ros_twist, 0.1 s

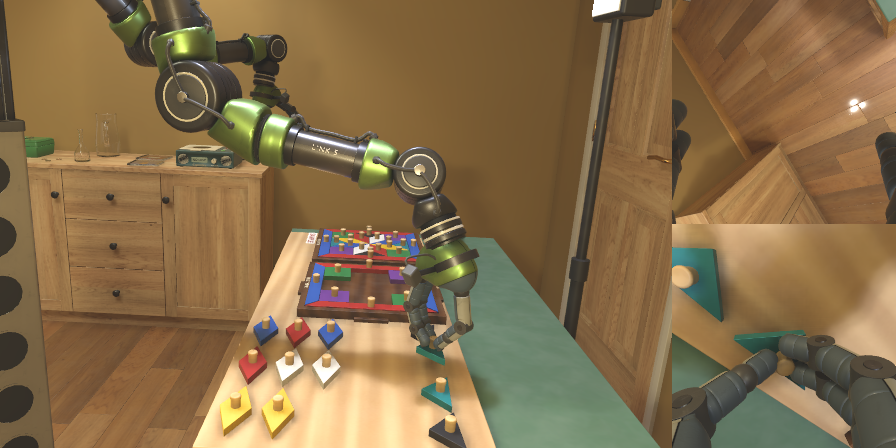R 308 -623 60, 0 11 -99, 0 99 11, 4, tips 0 -13 145, 12 5 145, -12 11 146. L 727 220 256, 48 0 -88, -88 0 -48, 126, tips 0 75 145, 12 -74 147, -12 -74 147. Base. Camera -350 -1049 427, 70 67 -25, 70 -71 4

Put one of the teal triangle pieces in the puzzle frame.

right_twist: {linear: {x: 0.068, y: 0.067, z: 0.078}, angular: {x: 0.00, y: 0.00, z: 0.00}}
right_gripper: {position: 0.000}
right_thumb: {thumb_x: 0.000, thumb_y: 0.000, thumb_z: 0.000}
right_index: {index_x: 0.000, index_y: 0.000, index_z: 0.000}
right_middle: {middle_x: 0.000, middle_y: 0.000, middle_z: 0.000}
left_twist: {linear: {x: 0.000, y: 0.000, z: 0.000}, angular: {x: 0.00, y: 0.00, z: 0.00}}
left_gripper: {position: 0.126}
left_thumb: {thumb_x: 0.000, thumb_y: 0.000, thumb_z: 0.000}
left_index: {index_x: 0.000, index_y: 0.000, index_z: 0.000}
left_middle: {middle_x: 0.000, middle_y: 0.000, middle_z: 0.000}
cmd_vel: {linear: {x: 0.000, y: 0.000}, angular: {z: 0.00}}
